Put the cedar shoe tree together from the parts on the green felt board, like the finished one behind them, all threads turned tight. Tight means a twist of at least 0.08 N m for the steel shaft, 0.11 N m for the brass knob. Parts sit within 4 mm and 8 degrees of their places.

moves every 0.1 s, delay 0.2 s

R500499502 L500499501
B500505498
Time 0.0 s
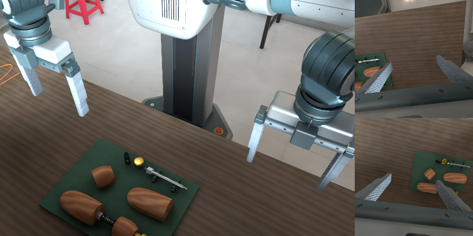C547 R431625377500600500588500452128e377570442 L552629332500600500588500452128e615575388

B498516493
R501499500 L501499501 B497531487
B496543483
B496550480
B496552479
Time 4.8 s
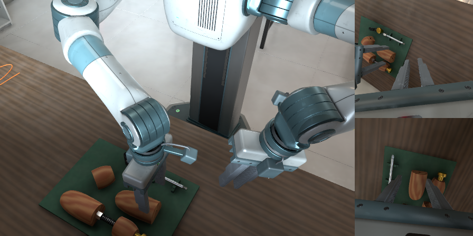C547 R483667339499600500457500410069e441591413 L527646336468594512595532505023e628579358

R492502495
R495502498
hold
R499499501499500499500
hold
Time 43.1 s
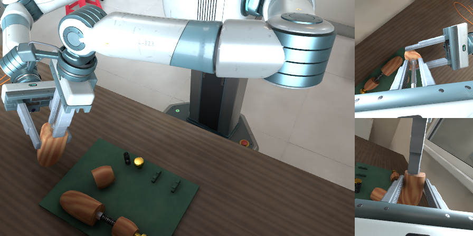C547 R429638357551519416425462446057e371628496 L431630362457590495443477579027e544566349

L502499501528440504500
L502498501528439504500e497495502
L501498500529438504500
L501499500530437504500e495492504
L501500501530437504500
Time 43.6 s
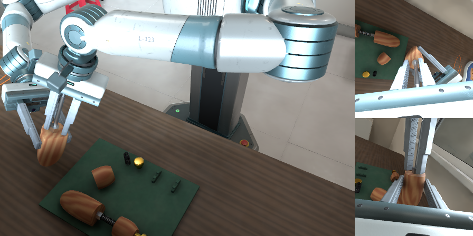C547 R429638357551519416425462446057e371628496 L431630362457590494411456488027e544563350

L502499501530437504500
L502499501529437504500e496495503
L502499500530436504500
L501499500530436504500e496492504
L501499500530437504500
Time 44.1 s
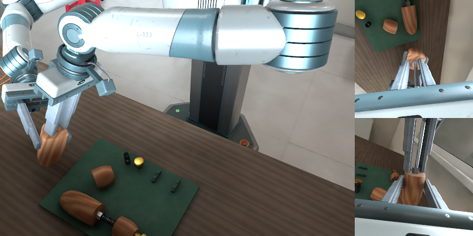C547 R429638357551519416425462446057e371628496 L431630362458590493469479407027e543560351

L502499501530437504500
L502499501528440503500e497493504
L502499501525446503500
L501499501519460502500
L501499501511478502500
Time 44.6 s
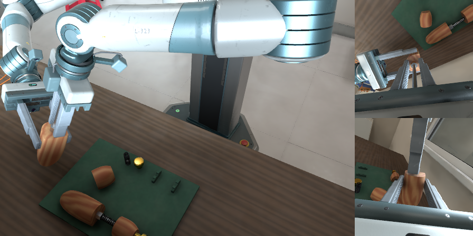C547 R429638357551519416425462446057e371628496 L431630362459591494559522422027e542556353

hold
hold
hold
hold
L501498501490521499473e498503499
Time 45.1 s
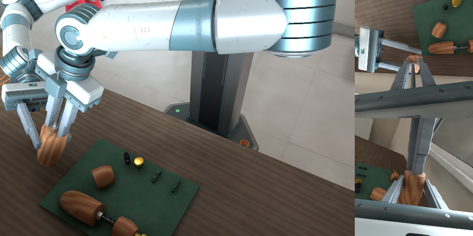C547 R429638357551519416425462446057e371628496 L431630362459591495577532445027e543556353

L501498501480542498500
L501499500473558497500
L501499500472562496500e498512496
L500499500472563496500
L500498501472563497500e498510497
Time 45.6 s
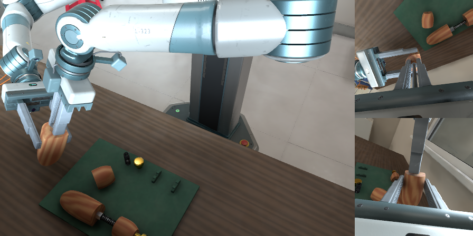C547 R429638357551519416425462446057e371628496 L431630362459591495531509405016e543559352

L500498501472563497500
L500498502472563497500
L500498502472563497500e499512496
L500499502473563497500
L500498503473563497500e498510497
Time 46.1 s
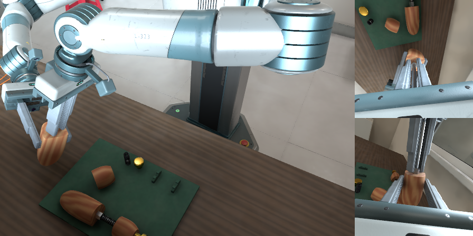C547 R429638358551519416425462446057e371628496 L431630361459591494441469426016e542562350

L500499503473563497500
L500499503473564497500e498508498
L501499503473564497500
L501499503473561497500
L502499503476556497500e498508498
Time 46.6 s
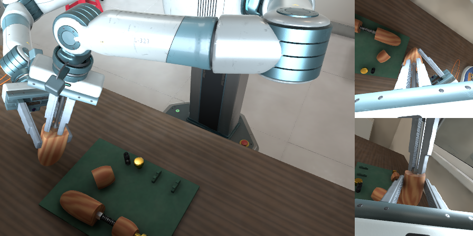C547 R429638358551519416425462446057e371628496 L430630361458591495411460521016e542565349

L502499503481545497500
L502499503489527498500
hold
hold
L503500502501501500500
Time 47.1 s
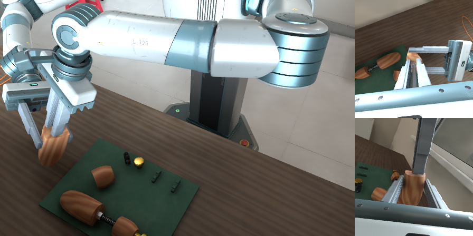C547 R430638358551519416425462446057e371628496 L430630361459591495439476576016e542567349

hold
hold
L502499502496510499500
L502499503491521498500
L502499503488528498500
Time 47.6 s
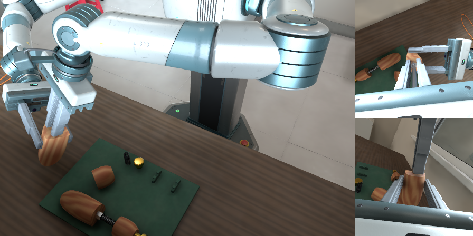C547 R430638357551519416425462446057e371628496 L430630361458591496442477578016e542568349

L503500502487529498500e498503500
L503500502488527498500
L503500501490523498500
L503499501494515499500
hold
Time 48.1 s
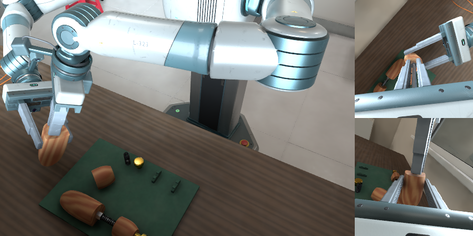C547 R430638357551519416425462446057e371628496 L430630361459591495478495598016e542568349

hold
L503500501500500499500
L503500502500500499500
L501499501500500500500
hold
hold
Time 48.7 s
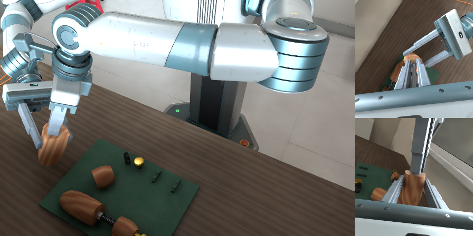C547 R430638357551519416425462446057e371628496 L430630361458591496485498599016e542569349

hold
hold
L501499501500500500500
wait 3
L503500501510480500511
L504500502519460501500
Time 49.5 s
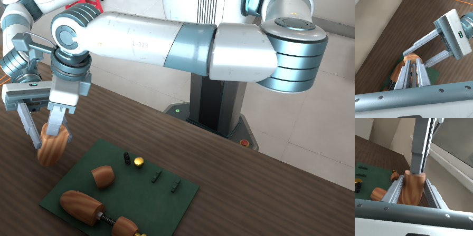C547 R429638357551519416425462446057e371628496 L429629361458591496486498599016e541569349

L504500501525446502500e500497501
L503499501525444503500e500496501
L502499501523449503500
L501499501520457502500
L501499500513472501500e498498501
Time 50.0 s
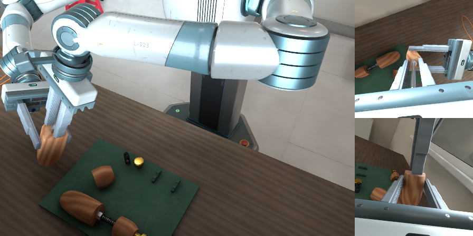C547 R429638357551519416425462446057e371628496 L430630361459591496427469561027e542568349

L501499500505488500473
L501498501497506500500
L501499501491520499500
L501499501488527499500
L501499500486529499500
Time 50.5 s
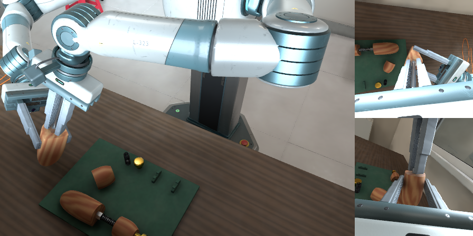C547 R429638357551519416425462446057e371628496 L430630361459591497419465548016e542567349

L502499501487527499500e499502500
L502499501489523499500
L502498501493515499500
L501498501497508500500
hold
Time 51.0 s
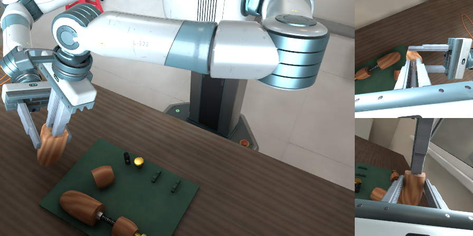C547 R429638357550519416424462447057e371628496 L430630361459591496442478578016e542568349

hold
hold
L502499501500501500511
hold
hold
hold
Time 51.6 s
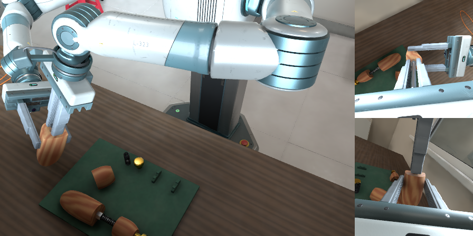C547 R429638357550519416424462447057e371628496 L430630361459591496444478579027e542568349

L501498500
L503494501
L506488501
L512477502
L517466503
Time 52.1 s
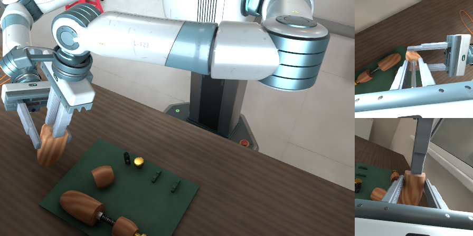C547 R429638357551519416425462446057e371628496 L430629361459591496444478580027e542567349

L521455503e517478503
L524450504e519474505
L527449505501498499500
L530454506502495499503
L534467508506487498500
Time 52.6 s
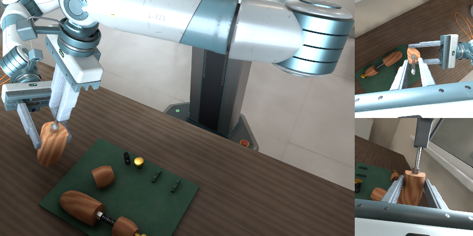C547 R429638357551519416425462446057e371628496 L438612362459591496444478580027e551558350

L538482510509478496500
L541502512513468494500e521487503
L541516513516460493500e519490503
L535531513517454492500e512495501
L527540511517452492500e502500500
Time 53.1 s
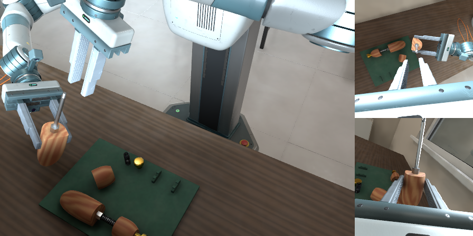C547 R429638357551519416425462446057e371628496 L454603366465593496422473556030e561550352

L516548508515451491500e490503499
L509552507514450491500e481506499
L505555506512449491500e475508499
L504555506510449491500e473510499
L504556505508449491500e471511500
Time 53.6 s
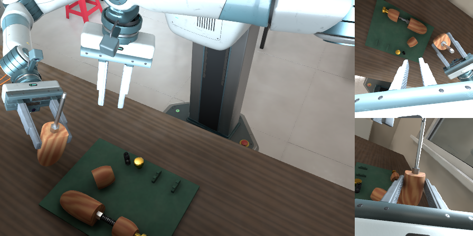C547 R429638357551519416425462446057e371628496 L463623370479598498404479482030e558551352

L504556505507450491500e469511501
L503557505505452492500e468515500
L503557505503456493500e469519499
L503554504502466494500e471522499
L503549503501476496500
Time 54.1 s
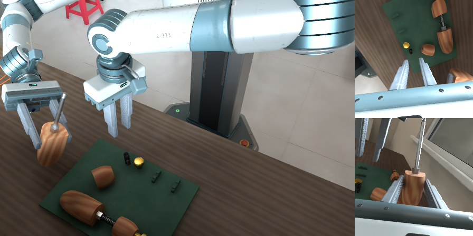C547 R429638357551519416425462446057e371628496 L464648372494600499443496418030e545556352

L502538501501486498500
L502527501
L501514500
hold
hold
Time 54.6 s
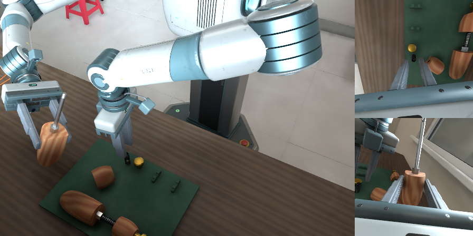C547 R429638357551519416425462446057e371628496 L464667373500600500469500405030e539564351

hold
L501501501
L501503501
L501508501
L501512501
L501515501500499500500
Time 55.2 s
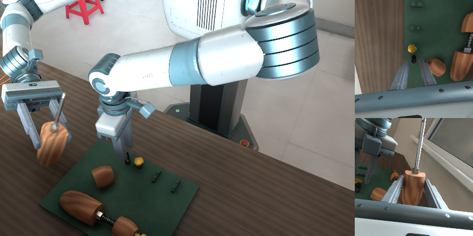C547 R429638357551519416425462446057e371628496 L464669373500600500469500405030e538565351

L501515501e492509500
L501512500
L501508500
L501504500
hold
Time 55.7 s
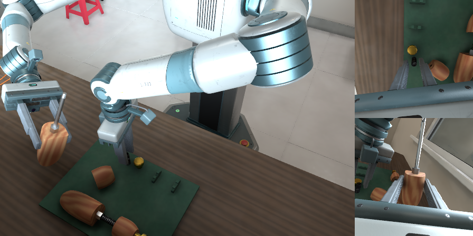C547 R429638357551519416425462446057e371628496 L464675373500600500469500405030e537568350

hold
hold
L501499501500500500481
hold
hold
hold
